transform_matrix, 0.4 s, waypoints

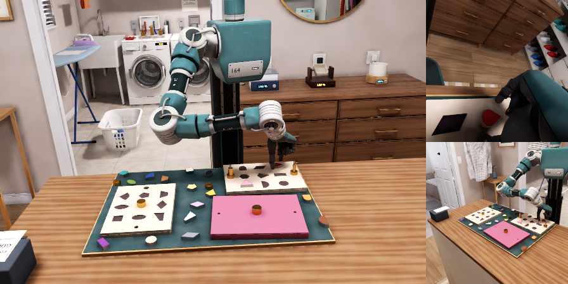R 356 35 929, -1 -2 -100, -67 74 -1, 33, tips 15 13 125, 15 80 126, 6 43 74, -10 40 66, -22 39 59. Base. Camera 1405 -462 1495, -89 24 -39, 27 96 -4
matrix: -0.742 -0.670 -0.007 0.356 -0.670 0.742 -0.018 0.035 0.017 -0.009 -1.000 0.929; gripper: 0.033; thumb: 0.015 0.013 0.125; index: 0.015 0.080 0.126; middle: 0.006 0.043 0.074; ring: -0.010 0.040 0.066; little: -0.022 0.039 0.059
base: 0.000 0.000 0.000

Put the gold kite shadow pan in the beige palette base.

matrix: -0.742 -0.670 -0.006 0.356 -0.670 0.742 -0.016 0.035 0.015 -0.007 -1.000 1.027; thumb: 0.015 0.014 0.125; middle: 0.006 0.044 0.074; ring: -0.010 0.040 0.065; little: -0.021 0.039 0.059
